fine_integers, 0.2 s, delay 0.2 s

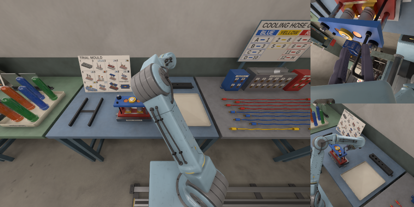R 525 223 205, -31 55 -78, -16 -83 -53, 24. Base. Head 0 47. Camera 19 185 617, 68 0 -73, 0 -100 0
52514,22254,20494,-25182,902,4661,2400,0,0,0,-1,8210

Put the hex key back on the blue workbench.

52249,21484,19890,-23090,5723,10245,2400,3,9,2,-23,8209
